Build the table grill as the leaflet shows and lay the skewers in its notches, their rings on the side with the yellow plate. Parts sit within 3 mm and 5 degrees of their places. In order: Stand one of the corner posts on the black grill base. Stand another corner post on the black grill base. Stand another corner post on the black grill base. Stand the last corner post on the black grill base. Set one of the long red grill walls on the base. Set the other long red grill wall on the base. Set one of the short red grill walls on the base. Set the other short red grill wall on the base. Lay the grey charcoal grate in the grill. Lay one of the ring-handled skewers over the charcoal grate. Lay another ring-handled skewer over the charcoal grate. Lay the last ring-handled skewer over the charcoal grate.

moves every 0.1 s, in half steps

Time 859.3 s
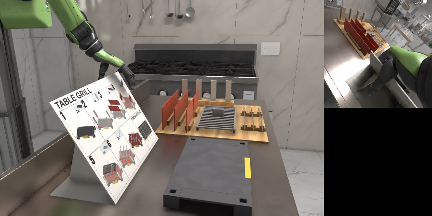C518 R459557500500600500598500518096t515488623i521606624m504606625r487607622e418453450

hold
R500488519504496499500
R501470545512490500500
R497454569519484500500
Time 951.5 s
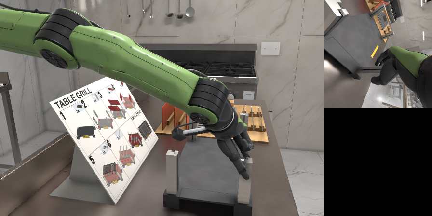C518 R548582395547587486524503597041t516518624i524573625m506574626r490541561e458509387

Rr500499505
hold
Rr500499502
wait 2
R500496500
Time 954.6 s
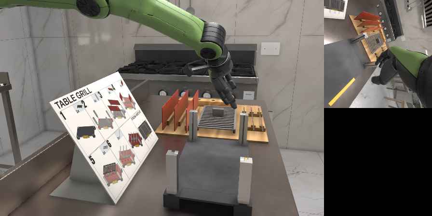C518 R551558451549587498499503600039t515519624i524574625m506574626r490540566e466485419

R500500493 B509500502
B523500498
B538500499
B550500500
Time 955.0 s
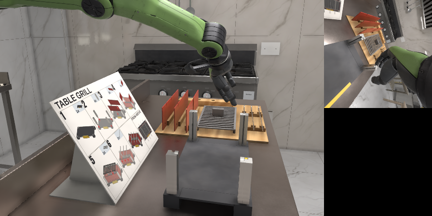C518 R553558455549587499498502600039t515519624i524574625m506574626r490540566e468486428

B556500500
B556500500
B550500500
B539500500
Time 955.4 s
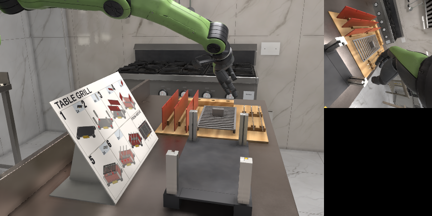C518 R560559480549587498498503600039t515519624i524574625m506574626r490540566e475486450

B524500499
B509500502
R497496492502500499500 B501500513
B498500530
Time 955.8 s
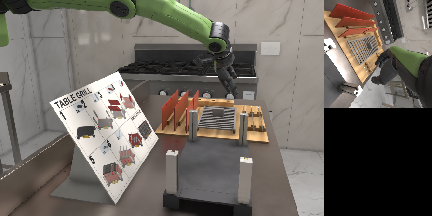C518 R562559489549587499497503600039t515519624i524574625m506574626r490540566e477486457

R498498504 B499500546
B500500559
B500500567
R499498506 B500500571
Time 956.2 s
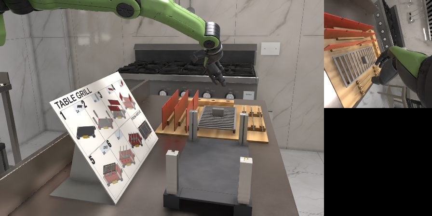C518 R557559518548587506484502599039t515519624i524574625m506574626r490540566e477486477

B500500568
B500500561
B500500549
B500500534
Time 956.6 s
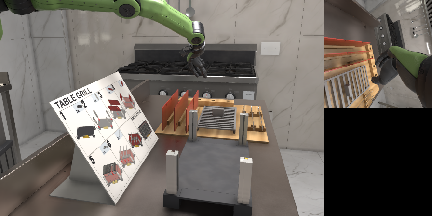C518 R545558557547587515466502594039t515519624i524574625m506574626r490540566e474485500

R502500496 B500500516
R502500492
hold
hold
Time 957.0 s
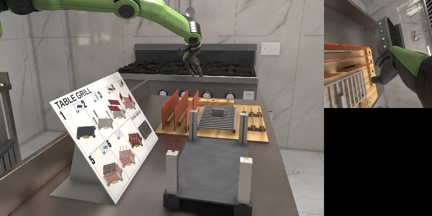C518 R541558564546587517461502592039t515519624i524574625m506574626r490540566e473486504

hold
hold
R520510516513524494500t500507500i500493500m500492500
R539518527527550487500m500494500
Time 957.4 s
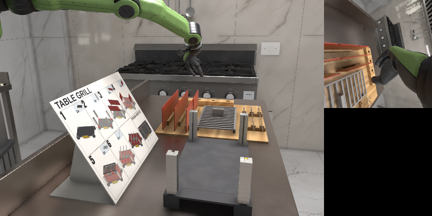C518 R542559565547587517463502593039t515520624i524574625m506574626r490540566e473487503

R543524529533562485500t500507499i499497500m500496499
R537522524531564485500t500502500i500497500m500496500
R525522520527564487500t500503500i500495500m500494500
R516520513526566488500m500495500
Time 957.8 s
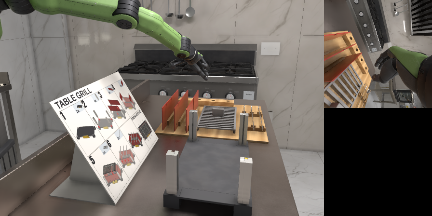C518 R550563570561578511505482598025t515527624i524568625m506566626r490540566e472495499

R507520507523568492500t500504500i500496500
R501520504521570496500t500504499i499497499m500497499
R491520501516570502500t501511497i499494498m500494498r500501498
R483516499513570508500t500501500i500499500m500499500r501500500
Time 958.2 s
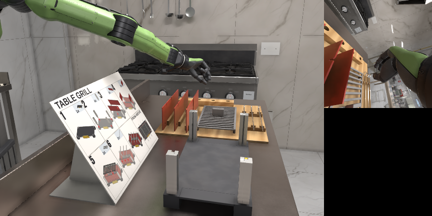C518 R552568570565576491549467580015t516531624i523562625m506561625r490540566e467511501

R474512493509570513500t500504499i500498500m500498499r500500499
R464512485505568518500t499496502i501502501m500504501r500500502
R457512478505568523500m500503501r500500501
R454512473505566526500
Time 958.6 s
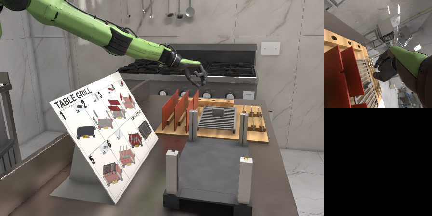C518 R544572567541585466588473538013t515533624i524561625m506561625r490540566e461519514

R448514472503566527500i500501500
R442516469502566529500
R433516467500566529500
R433516467499560527500
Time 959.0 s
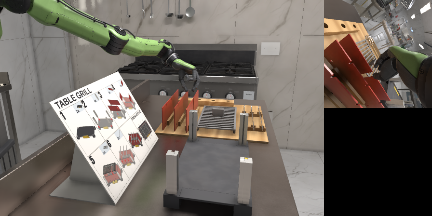C518 R530575560503590457599493492015t515532625i524562625m506562625r490540566e456518527

R454510477499540517500
R481502489500518507500
hold
hold
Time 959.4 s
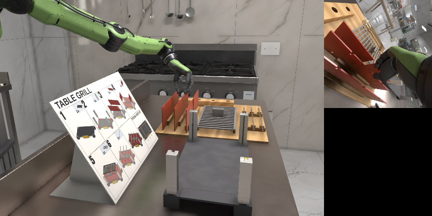C518 R524577558488590458597501474015t515532625i524562625m506562625r490540566e455516532

hold
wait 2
R499510498e501512497
R499526498e500528500
R500544500e500540500
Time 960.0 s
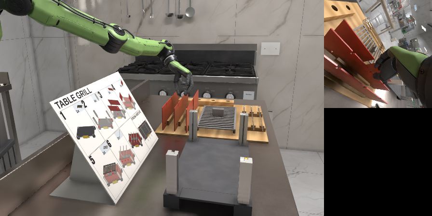C518 R524579557488590457597500474015t515532625i524562625m506562625r490540566e455518532

R501550502e500546500
R501548502e500548500
R500536500e502544499
R500518500e502526499
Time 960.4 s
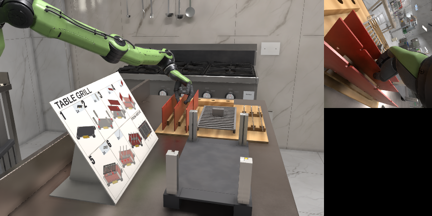C518 R524589557488590457597500474015t515532625i524562625m506562625r490540566e455528532

hold
hold
hold
hold
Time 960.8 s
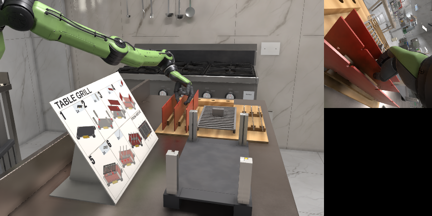C518 R524590557488590457597500474015t515532625i524562625m506562625r490540566e455529532

Rt500503500i500499500m500498500
Rt500506500i500496500m500495500
Rt500506500m500495500
Rt500506500i500496500m500494500
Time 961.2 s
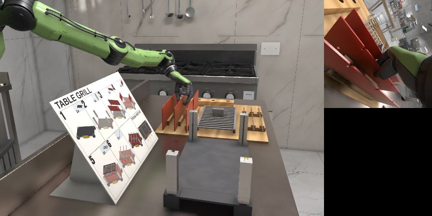C518 R524590557488590457597500474006t515537625i524558625m506558626r490540566e455529532

Rt500505500i500496500m500494500
Rt500506499i500496500m500494499
Rt500502499i500495500m500500499
Ri500495500
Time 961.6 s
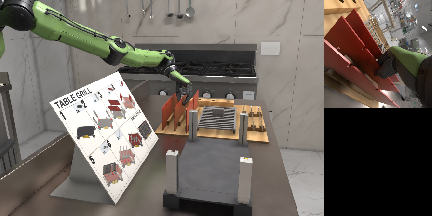C518 R524590557488590457597500474001t515539625i524554626m506555626r490540566e455529532

Rt501509497i499498499m500495498
Rt502519493i498494497m499490496r500500497
Rt503528488i497490495m499487494
Ri497488494m499487493r500500497
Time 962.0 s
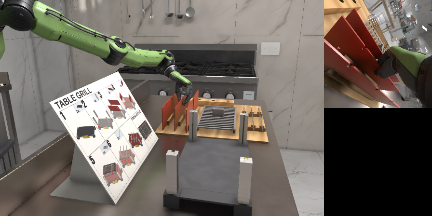C518 R524590557488590457597500474000t515541624i524554625m507554625r490540563e455529532

Rr500500497
Ri497489495
Rm496487493r500500497
Rt504526488
Rm496489494
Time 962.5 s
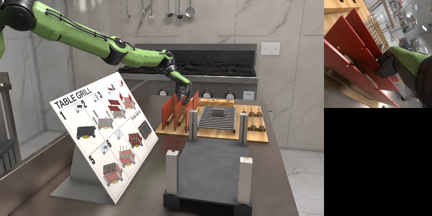C518 R524590557488590457597500474000t515541624i523553625m509553625r490540560e455529532

hold
Rr500501499
hold
Rm499488494
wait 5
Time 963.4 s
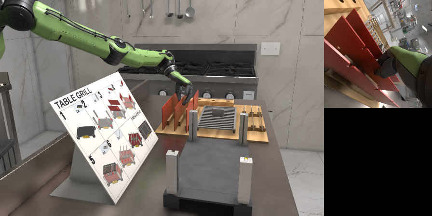C518 R524590557488590457597500474000t515541624i523554625m507554625r490541558e455529532

R499488498e500490500
R499474498e500474500
R500454500e502458499
R497436499e503452498
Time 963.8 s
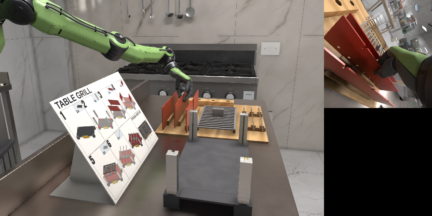C518 R524586557488589457597501474000t516541624i523554625m507554626r490541558e455524532

R497430499e503448498
R497438499e503450498
R497446499e502454499
R497448499e502454499
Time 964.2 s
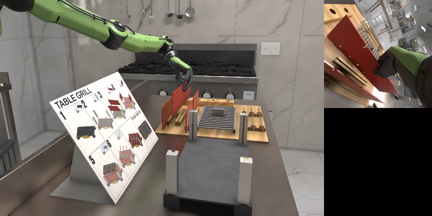C518 R524573558488589457597500474000t516542624i524554625m507554625r490541558e455514531

R497448499e502454499
R496448498e500454500
R496458498e498456501
R497474499e498474501
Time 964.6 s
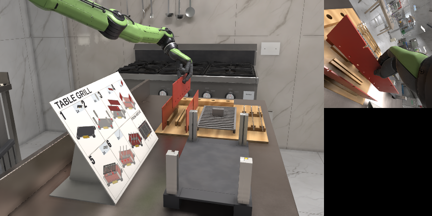C518 R524564557488590457597500474000t516542624i524554625m507554625r490541558e455504532

Re500492500
hold
hold
hold
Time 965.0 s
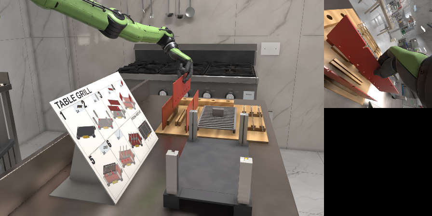C518 R524564558488590457597501474000t516542624i524554625m507554625r490541558e455503532

hold
R497486499e502492499
R497476499e502482499
R497464499e502470499
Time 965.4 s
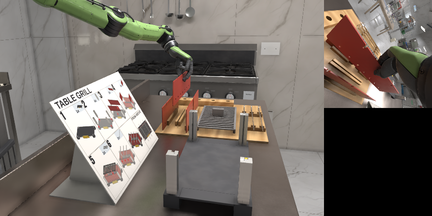C518 R524562558488590457597500474000t516542624i524554625m507554625r490541558e455501532

R497462499e500466500
R497470499e500476500
hold
hold
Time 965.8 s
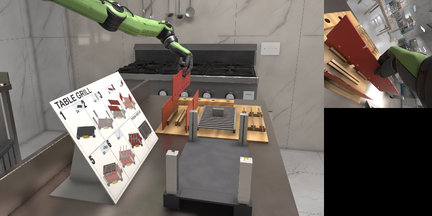C518 R524558557488590457597500474000t516542624i524554625m507554626r490541558e455496532

hold
hold
hold
R497492502500496500500
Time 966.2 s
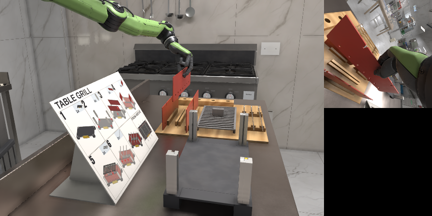C518 R524558558488590457597501474000t516542624i524554625m507554626r490541558e455497532

R498490508500492500500
R500488522500484500500
R503484534501476502500
R502482544501468502500
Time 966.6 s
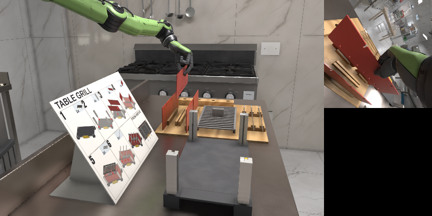C518 R525557561492589456599501485000t516542624i524554625m507554625r490541558e455497531

R501478549502464499500
R501478552502462499500
R501478552502462499500
R497478554502462499500
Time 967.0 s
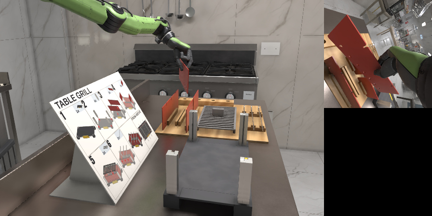C518 R526553572504590456599501512000t516542624i524554625m507554626r490541558e454498531

R496478555501462497500
R495478558501462497500
R496478555501462497500
R493478552501466497500
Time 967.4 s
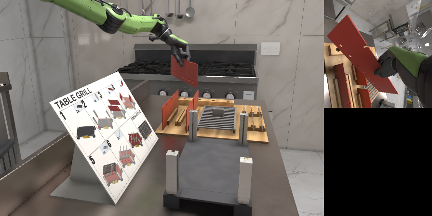C518 R526550585519589459591499541000t516542624i524554625m507554626r490541558e453498532

R492480543501472497500
R494486530499480498500
R496488519499486498500
R497492509
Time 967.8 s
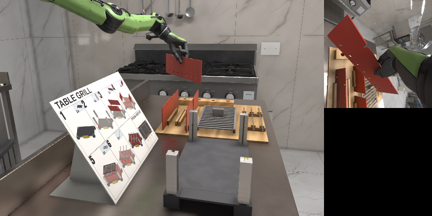C518 R525548591525589462585499553000t516542624i524554625m507554626r490541558e453498534

R496492505502498499500
hold
R497494499
hold
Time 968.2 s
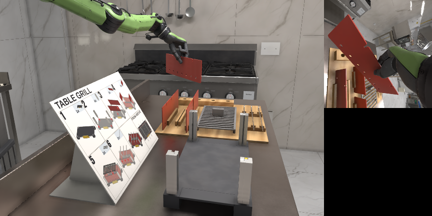C518 R525548592526589462584498553000t516542624i524554625m507554626r490541558e453498534

hold
hold
hold
R494492499
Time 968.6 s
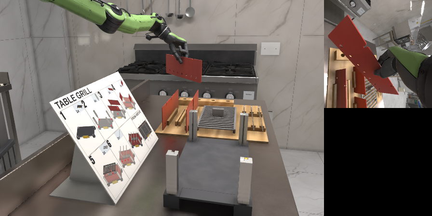C518 R525548591526589462585498553000t516542624i524554625m507554625r490541558e453498534

R494490499
hold
hold
hold
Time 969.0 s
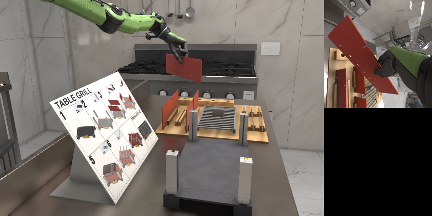C518 R525548591526589462585498553000t516542624i524554625m507554625r490541558e453498534

B500500498
B500500491
B500500479
R499494496 B500500466
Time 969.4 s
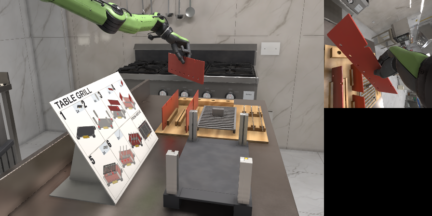C518 R529548585524589461587498550000t516542624i524554625m507554626r490541558e454498531

B500500454
R501494494 B500500445
R499492496500500500500 B500500437
B500500430
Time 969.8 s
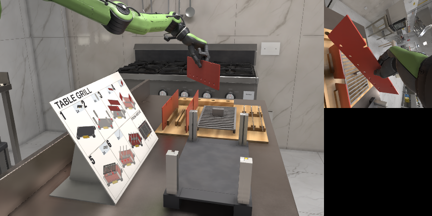C518 R546548552517589457594499535000t516542624i524554625m507554626r490541558e462498514

R496492498 B500500424
B500500421
B500500419
R497494499 B500500419
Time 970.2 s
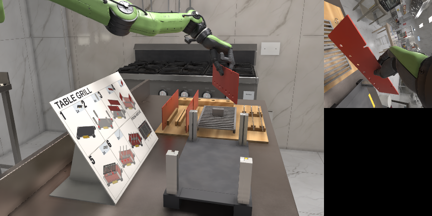C518 R559548511508589454599499515000t516542624i524554625m507554626r490541558e469498487

B500500421
B500500426
B500500431
R495492503 B500500439
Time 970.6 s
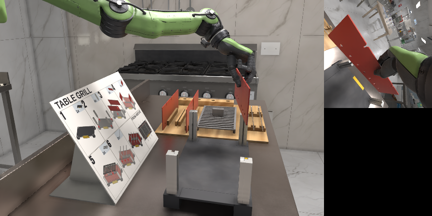C518 R562548459497589454600499491000t516542624i524554625m507554626r490541558e470498461

B500500448
B500500458
R496492505 B500500469
R497492507 B500500481
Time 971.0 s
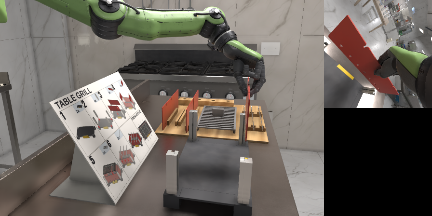C518 R560548436492589455598499480000t516542624i524554625m507554626r490541558e467498445

B500500492
R495494508
hold
hold
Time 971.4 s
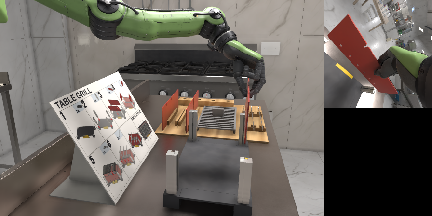C518 R559548434492589455598498479000t516542624i524554625m507554626r490541558e467498443

R498492501
hold
R498492501
hold
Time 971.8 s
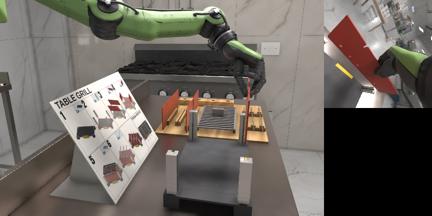C518 R559548434492589455598499479000t516542624i524554625m507554626r490541558e467498443

hold
R497498502
R496502501
R496510501500498500500
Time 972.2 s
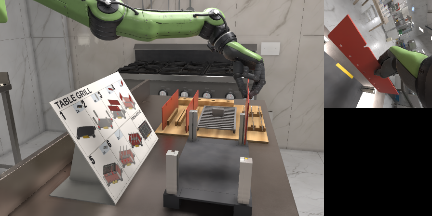C518 R559549434492589455598498479000t516542624i524554625m507554626r490541558e467499443

R498514501499496498500
R497512502
R497508502500498500500
R498502501500498500500
